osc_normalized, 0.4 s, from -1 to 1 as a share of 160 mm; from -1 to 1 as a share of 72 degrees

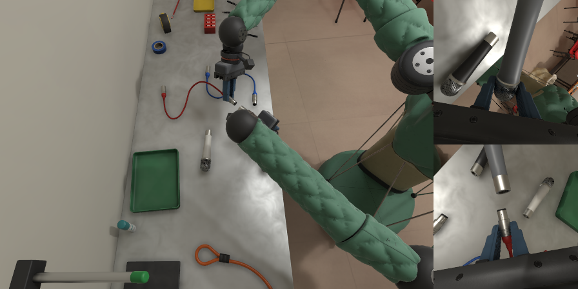R 456 -659 111, 42 32 -85, 90 1 44, 18. L 465 -462 109, -59 12 -80, -81 2 59, 35. Camera 853 -292 855, -29 -32 -90, -70 71 -3

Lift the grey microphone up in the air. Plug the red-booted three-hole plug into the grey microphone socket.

[0.010, 0.015, -0.026, 0.009, -0.254, 0.024, 1.00, -0.012, 0.014, 0.020, 0.008, 0.230, 0.010, 0.99]
